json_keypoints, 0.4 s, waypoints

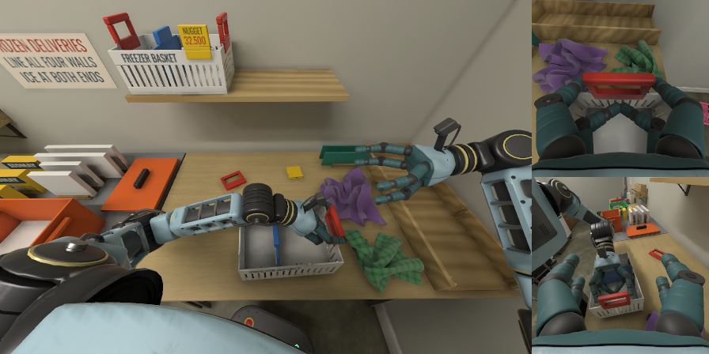R 448 -92 294, -31 91 -27, 95 28 -13, 108, tips 19 -62 131, 19 62 131, -19 62 131, -19 -62 132. L 390 -53 133, 34 -76 -55, -91 -41 0, 82, tips 19 47 131, 19 -51 131, -19 -5 123, -19 5 123. Base. Head 20 48. Camera 128 27 570, 62 23 -75, 35 -94 0
{"right": {"points": [484.6, -201.8, 326.2, 387.2, -110.0, 302.3, 508.5, -74.3, 285.4], "thumb": [18.6, -62.0, 131.1], "index": [18.6, 61.9, 131.1], "middle": [-18.6, 62.0, 131.4], "ring": [-18.6, -62.0, 131.5]}, "left": {"points": [348.7, 38.5, 199.1, 343.2, -73.9, 133.2, 436.3, -32.0, 133.1], "thumb": [18.5, 46.9, 130.7], "index": [18.6, -51.3, 130.9], "middle": [-18.6, -4.8, 123.3], "ring": [-18.6, 4.8, 123.2]}, "base": [0.0, 0.0, 0.000], "head": [0.355, 0.840]}

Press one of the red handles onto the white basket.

{"right": {"points": [484.5, -201.7, 326.0, 386.9, -110.0, 302.2, 508.6, -74.2, 285.2], "thumb": [18.6, -62.2, 130.5], "index": [18.6, 62.1, 131.7], "middle": [-18.6, 62.4, 131.3], "ring": [-18.6, -62.3, 131.4]}, "left": {"points": [348.3, 38.5, 193.6, 336.6, -76.7, 127.6, 442.4, -29.0, 127.7], "thumb": [18.5, 56.1, 131.4], "index": [18.6, -60.5, 131.6], "middle": [-18.6, -18.3, 126.7], "ring": [-18.6, 18.3, 126.7]}, "head": [0.355, 0.841]}
